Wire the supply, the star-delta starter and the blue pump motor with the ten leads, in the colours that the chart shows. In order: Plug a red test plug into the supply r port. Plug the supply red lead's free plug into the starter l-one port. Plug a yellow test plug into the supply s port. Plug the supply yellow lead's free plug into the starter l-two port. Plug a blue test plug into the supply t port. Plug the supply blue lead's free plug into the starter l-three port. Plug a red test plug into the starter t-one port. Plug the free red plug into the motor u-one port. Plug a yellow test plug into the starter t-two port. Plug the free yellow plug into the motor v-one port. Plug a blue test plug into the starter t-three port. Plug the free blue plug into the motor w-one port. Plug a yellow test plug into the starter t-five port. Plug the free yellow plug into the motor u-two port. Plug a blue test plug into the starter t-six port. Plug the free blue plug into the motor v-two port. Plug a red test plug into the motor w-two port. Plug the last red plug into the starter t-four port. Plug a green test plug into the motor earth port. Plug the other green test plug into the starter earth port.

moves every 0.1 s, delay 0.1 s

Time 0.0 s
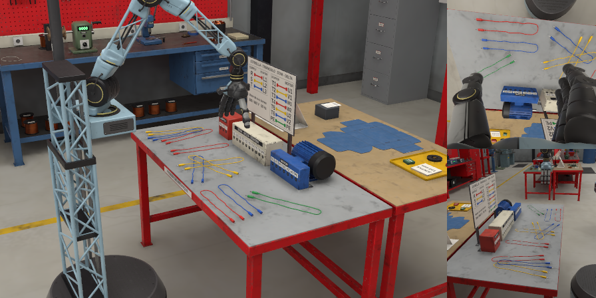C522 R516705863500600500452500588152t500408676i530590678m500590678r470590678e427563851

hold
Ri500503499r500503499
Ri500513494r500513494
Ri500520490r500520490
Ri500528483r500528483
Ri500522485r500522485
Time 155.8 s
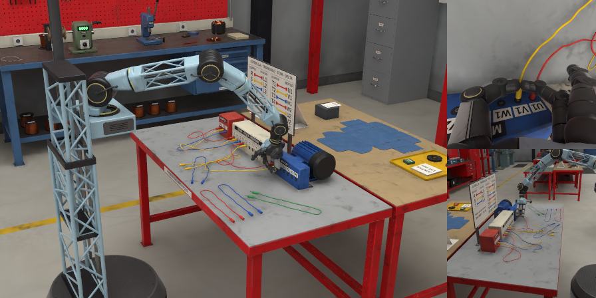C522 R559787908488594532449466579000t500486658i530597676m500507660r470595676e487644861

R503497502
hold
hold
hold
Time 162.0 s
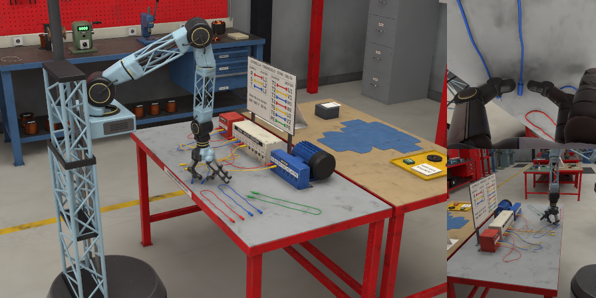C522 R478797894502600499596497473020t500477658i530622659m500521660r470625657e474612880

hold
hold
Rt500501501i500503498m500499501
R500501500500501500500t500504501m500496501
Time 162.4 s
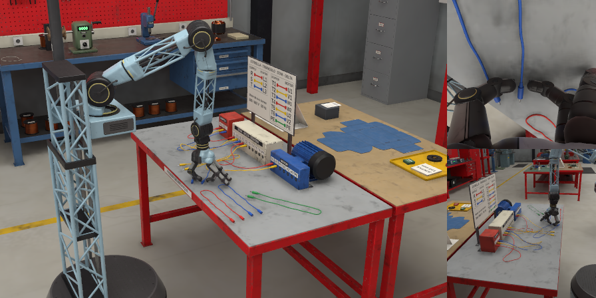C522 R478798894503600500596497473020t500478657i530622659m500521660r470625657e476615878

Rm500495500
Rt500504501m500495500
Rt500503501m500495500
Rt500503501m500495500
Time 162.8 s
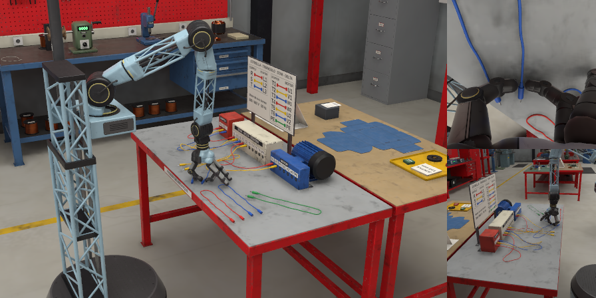C522 R478798894502600500596498472011t500482657i530624657m500516660r470625657e476615878

Rm500495500
Rt500503500m500495500
Rt500504500m500495500
Rt500501500m500499500
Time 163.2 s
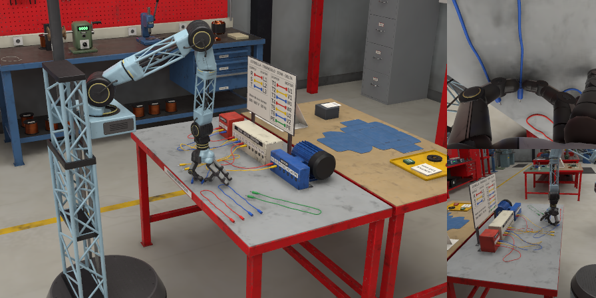C522 R478798894502600500596498472003t500484658i530624657m500510660r470625657e476615878

Rt500501499i500498502m500496497r500498502
Rt500505497i500493506m500490494r500493506
R500500500t500508496i500493506m500486492
R500496500t500507497i500492506m500488494r500493506
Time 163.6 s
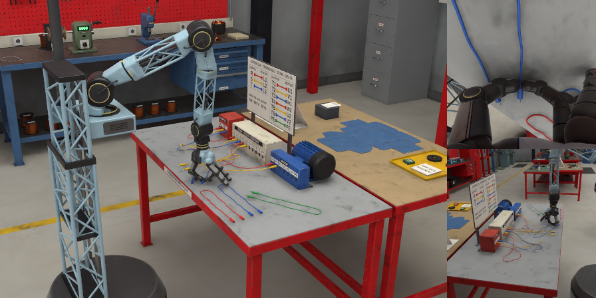C522 R478798894502600500596498472000t500485657i530621660m500508659r470621660e476615878

R500490500t500506497i500492506m500490495r500492506
R500481500t500504498i500492506m500494497r500492506
R500475500t500503499i500492505m500496498r500497502
R500478500i500495503m500495498r500498501
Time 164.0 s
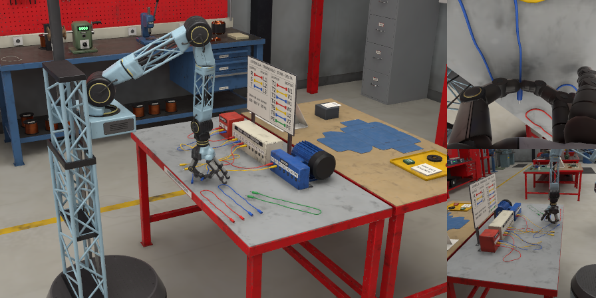C522 R478793894503600500596497472000t500486657i530612667m500507660r470612667e473610880

R500485500t500503499i500497502m500494497
R500493500t500504498i500498501r500497502
Rt500505498i500496502m500493496r500495503
Ri500495503m500492495r500494504
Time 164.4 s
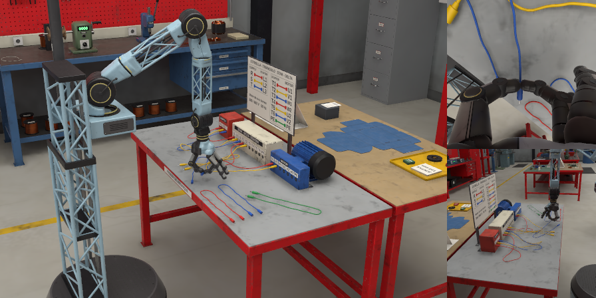C522 R478787894503600500596497472000t500486657i530607670m500507660r470610668e468603886

Rt500505497i500495503m500491495r500494503
R500500501500499500500t500506497i500495503m500490494r500494503
R502497505500494499500i500495503m500489494r500495503
R505492511500487498500t500507496i500495502r500493503
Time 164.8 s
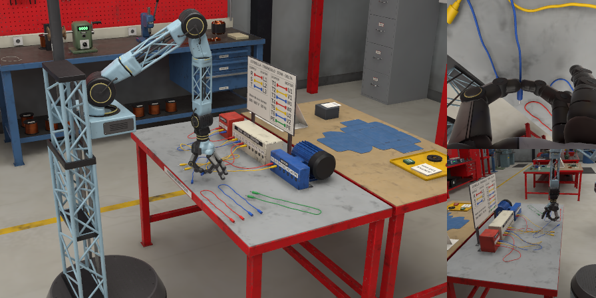C522 R478787894503600500596497474000t500486658i530601674m500507660r470603672e467603887

R510488522500477497500i500496502m500488493r500494503
R514486532500468496500t500508496i500497501m500487492
R517487539501463495500r500498501
R519490541502460494500i500498501r500498501
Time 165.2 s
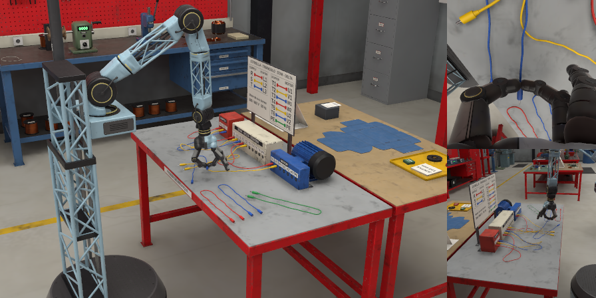C522 R483782905507600502599492512000t500487658i530596676m500507660r470597675e463599894

R520494542503459495500t500509495m500486491
R521497544503460495500
R521498544504460496500
R521498544505460497500
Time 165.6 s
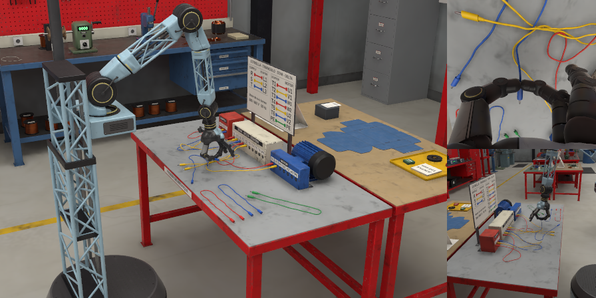C522 R492780923511599512574484566000t500487658i530595676m500507660r470595676e461599898

R523498542506460497500
R523499543507459498500e515516487
R522499544507459499500e516520489
R523498544507460500500
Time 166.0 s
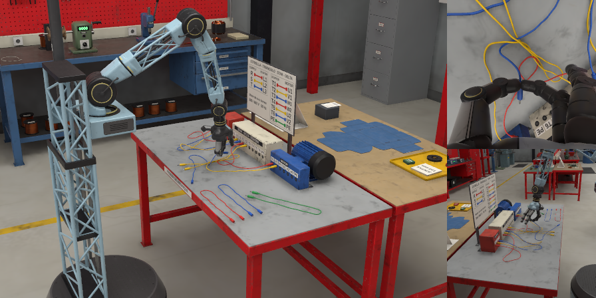C522 R501779942502597524521476595000t500487658i530595676m500507660r470595676e465604897

R526501544506460501500
R530505543506462502500
R535514537505471502500
R538520528503481502500
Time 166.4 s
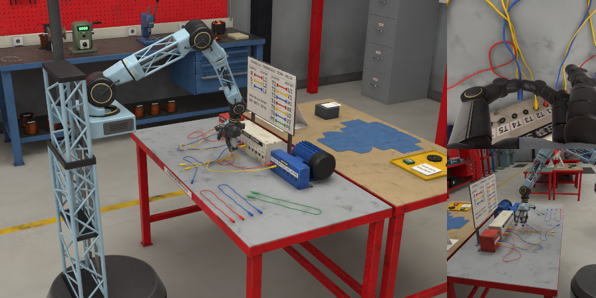C522 R512780961485595528467468589000t500487658i530595676m500507660r470595676e473618896

R530518519502491501500
R520512511501497500500
R510505505
hold
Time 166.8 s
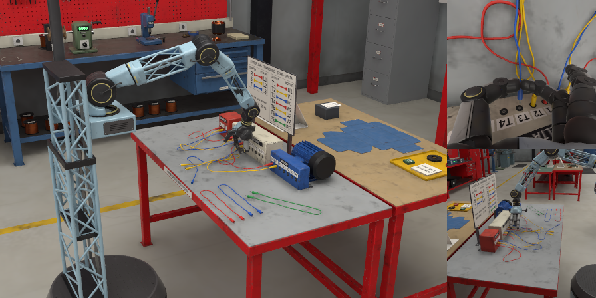C522 R524787968479594527456466583000t500487658i530595676m500507660r470595676e479635899

R500500500501501499500
hold
hold
hold
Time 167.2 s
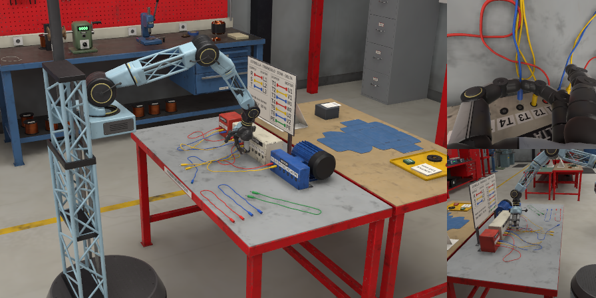C522 R524787968480594528456466583000t500487658i530595676m500507660r470595676e480636899

R501500501
R503499502
R504500503e499502506
R505501503
R504502504
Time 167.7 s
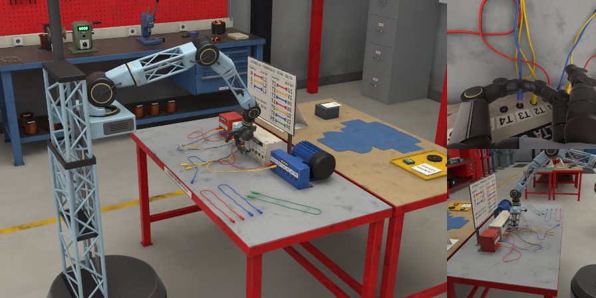C522 R525787969480594528456466583000t500487658i530595676m500507660r470595676e479636900

R504502503
R504502503
R504501503
R504500502501499498500
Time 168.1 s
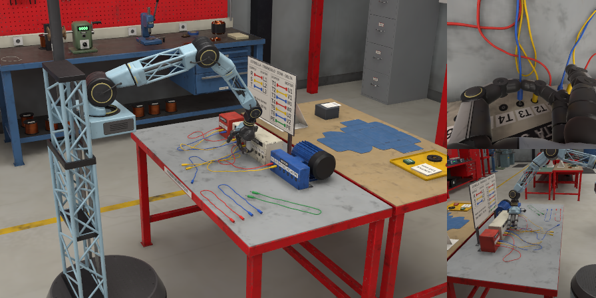C522 R527788970480594528456466583000t500487658i530595676m500507660r470595676e480638901

R504498501502498495500
R503495501504496493500
R502494501505496492500
R503495501505497493500
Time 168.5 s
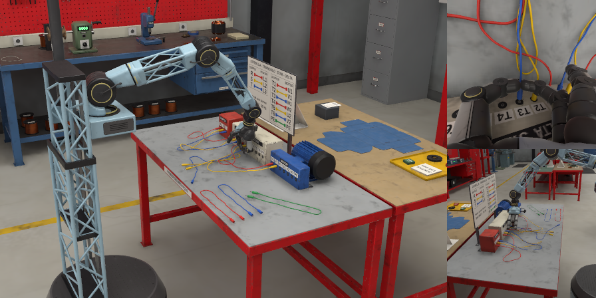C522 R528787971484594530452466581000t500487658i530595676m500507660r470595676e480637900

R504496501503498496500
hold
R503498501
hold
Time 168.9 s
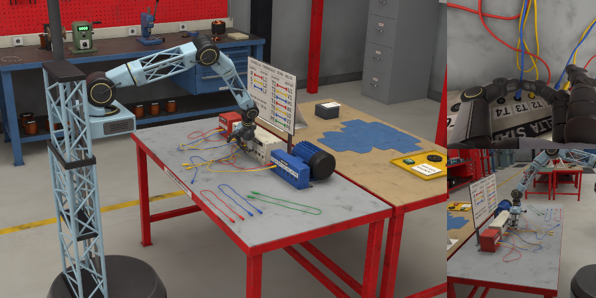C522 R529787971489593534447466578000t500486659i530595676m500507660r470595676e480635897

hold
hold
R503498501
R505498502
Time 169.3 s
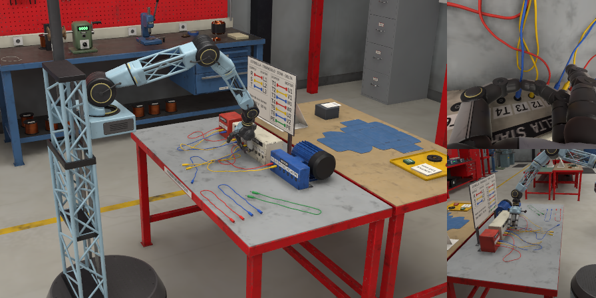C522 R529786971489593534447466578000t500486659i530595676m500507661r470595676e480635897

R506498503
R508498503
R509498503
R510498504
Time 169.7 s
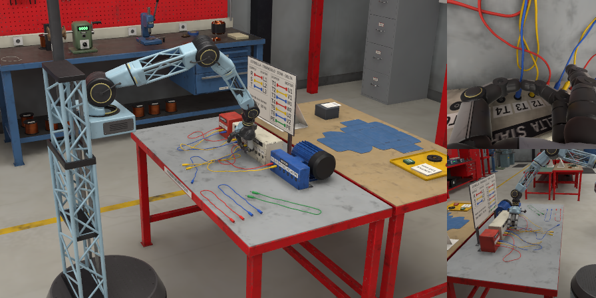C522 R530786972489593534447466578000t500486659i530595676m500507661r470595676e480636897

R506498502
R504498501
R502498500
hold
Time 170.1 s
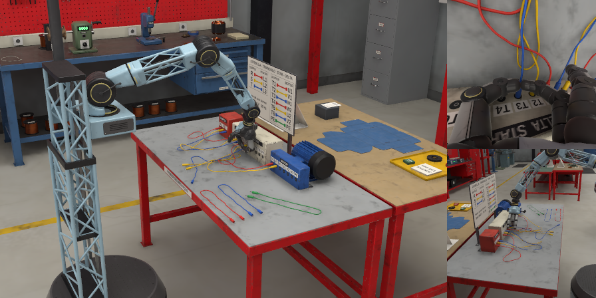C522 R530787972489593534447466578000t500486659i530595676m500507661r470595676e480636897

R502498500
hold
hold
R500500500500500500500
hold
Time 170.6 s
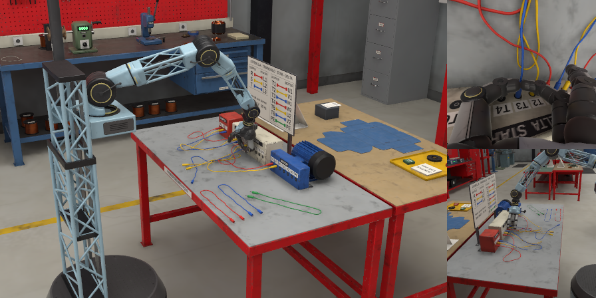C522 R530786972489593534447466578000t500486659i530595676m500507661r470595676e480636897

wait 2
Ri500502499m500487492r500501499
Rt500503496i500512494m500495495r500511494
Rt500495498i500521487m500507498r500520488
Rt500491500i500522486m500513500r500526484
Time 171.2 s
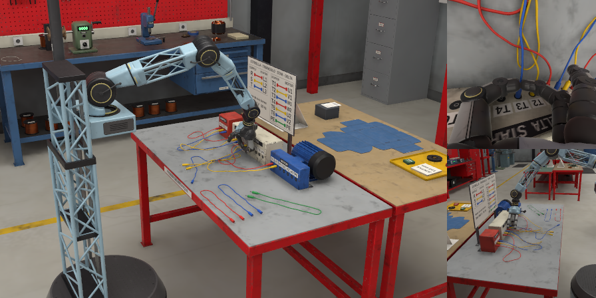C522 R530787972489593534447465578000t500486658i530601673m500508660r470601673e480636897

Rt500491500i500516489m500514501r500519487
Rt500491501i500511492m500509501r500511492
Rt500497500i500507494m500503500r500505496
Rr500502498
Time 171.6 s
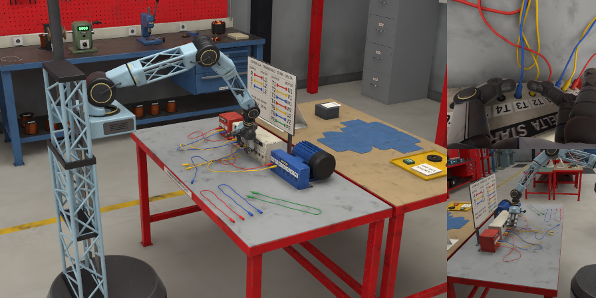C522 R530786972489593534447466578021t500477658i530622659m500521660r470624658e480636897

R500497499
R500489496500500499500
R497482489500503499500r500503497
R488478478499511499500
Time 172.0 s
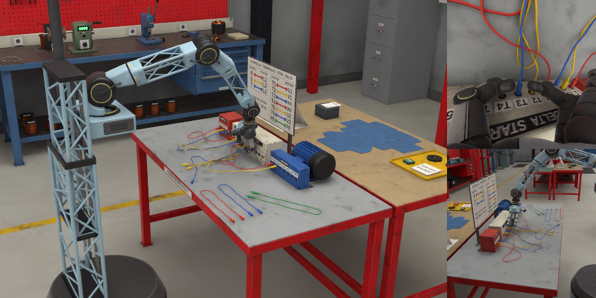C522 R530784971490594534447466578021t500477658i530625657m500521660r470622660e480634896

R478482467497521500500
R468489461495530500500
R462496458494536501500
R460499456494538501500
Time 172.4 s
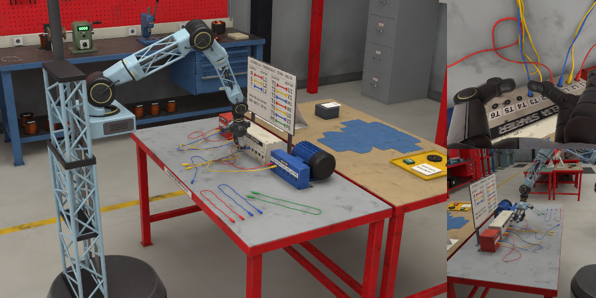C522 R520778956502595531478470593021t500477658i530625657m500521660r470622659e474617893

R460499455494539502500
R460499454494539503500
R460499455494539504500
R460499455495539504500
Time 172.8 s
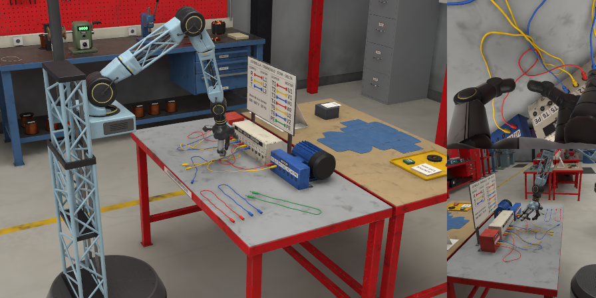C522 R503777937513597519535478591021t500477658i530625657m500521660r470622659e464603898

R460499455496539505500
R460499455496539506500
R461500455497539507500
R461501456498539507500
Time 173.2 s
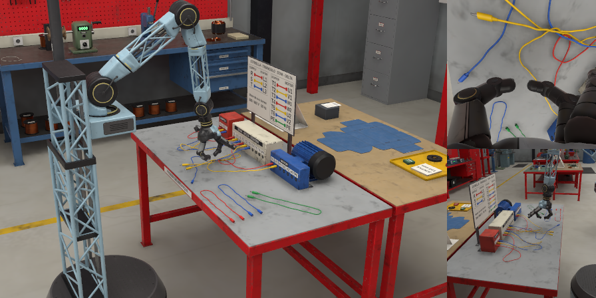C522 R485777917513599506581486557021t500477658i530625657m500521660r470622659e457596901

R462503456499539506500e507497475
R465506458500537506500e513502464
R469508463501532506500e514506463
R477508474501523504500
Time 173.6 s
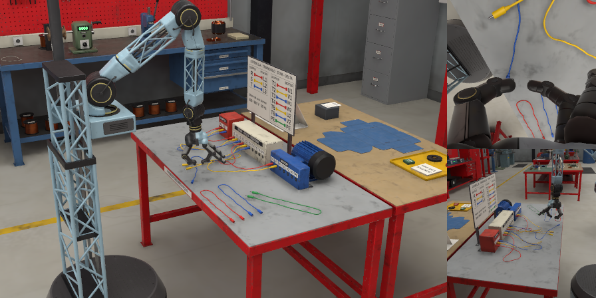C522 R470778898506600500600494504021t500477658i530625657m500521660r470622659e460594889

R486507485501514503500
R494504493500506502500
hold
R500500501500500500500
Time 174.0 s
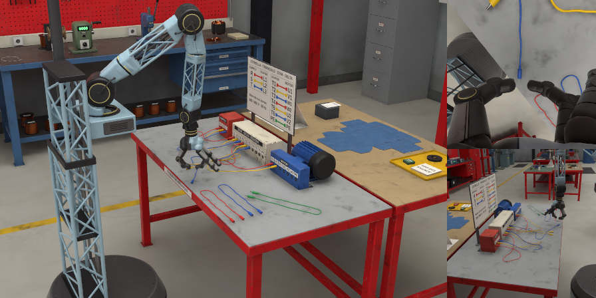C522 R464780892503600500599497485021t500477658i530625657m500521660r470622659e464597878

hold
hold
hold
R500506501
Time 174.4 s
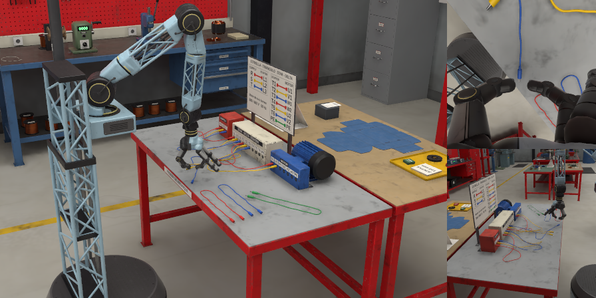C522 R464780893503600500599497485021t500477658i530625657m500521660r470622659e464597878

R500513502
R500524503
R500532504500499500500
R499531503
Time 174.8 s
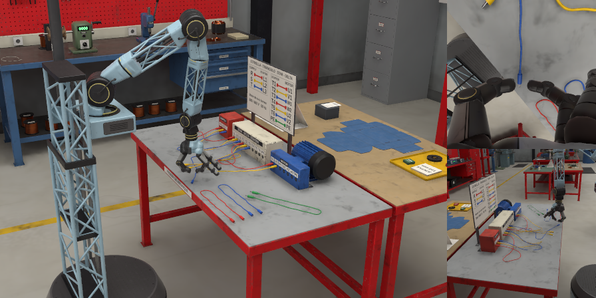C522 R464788894503600500599497485021t500477658i530625657m500521660r470622659e469603877

R500525502
R499517501
R500511500
hold
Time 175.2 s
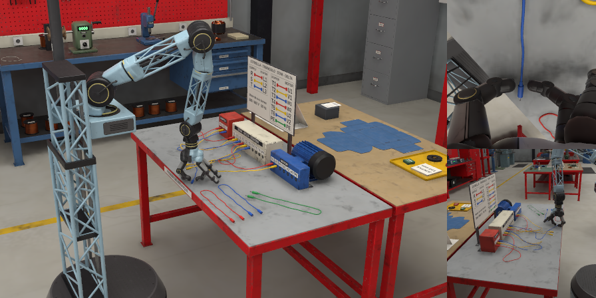C522 R464798894503600500599497486021t500477658i530625657m500521660r470622659e476615874

hold
R501501499t500501501m500498500r500502498
R502501498t500504501m500495500
hold
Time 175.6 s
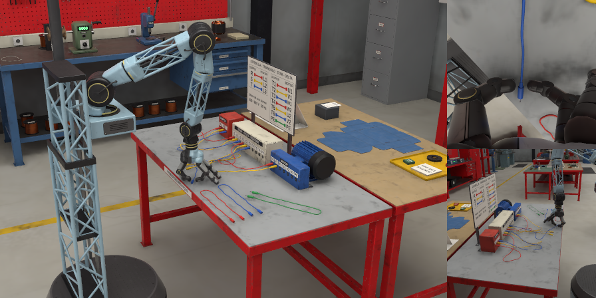C522 R464798894502600500599498486019t500478657i530625657m500520660r470622660e477617874

Rt500504501m500495500r500503497
Rt500503501m500495500
Rt500503501m500495500
Rt500503500m500495500
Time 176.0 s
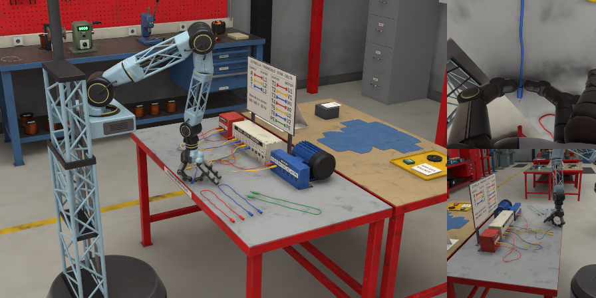C522 R465798894502600500599498486009t500482657i530625657m500514660r470621660e477616873

Rt500503500m500495500
Rt500499500m500499500
Rt500501499i500498502m500496497r500503498
Rt500504498i500494505m500492495r500499501
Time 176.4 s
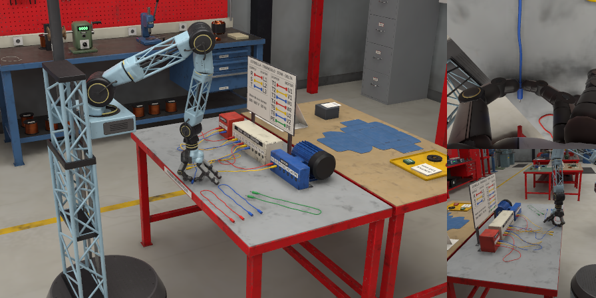C522 R465798894503600500599497486003t500484657i530625657m500510660r470621660e477616873

R500500500t500506497i500493506m500489493r500494505
R500495500i500492506m500491495r500492506
R500489500t500505498i500492506m500492496r500492506
R500481500t500506498i500492506r500494504e489480502
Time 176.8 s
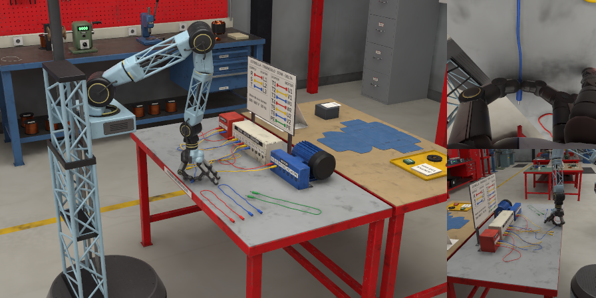C522 R465797894503600500599497486000t500485656i530617663m500507658r470615665e477616873

R499476500i500492505m500490495r500492505e485474505
R500479500t500507497i500492505m500489494r500492505
R500485500t500507497i500492505r500492505
Ri500492505m500488493r500492504
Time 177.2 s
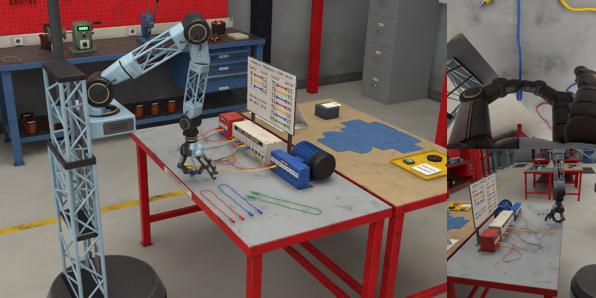C522 R465788894503600500599497486000t500486657i530607670m500507659r470606671e471606875

R500498500t500508496i500492505r500494503
Ri500493504r500495502
Rr500495502
hold
